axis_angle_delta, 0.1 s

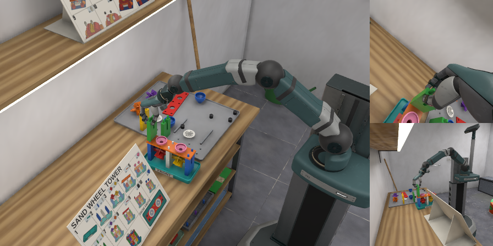R 312 -674 242, 11 4 -99, 17 -99 -3, 13, tips 14 31 124, 22 58 125, 4 60 125. Base. Camera 1219 190 1332, -60 -45 -66, -62 78 3

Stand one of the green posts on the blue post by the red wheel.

position: -0.1 0.0 -0.8; gripper: 0.0; thumb: 0.2 1.8 -0.6; index: -0.2 -1.1 -0.4; middle: 0.0 -0.6 -0.3
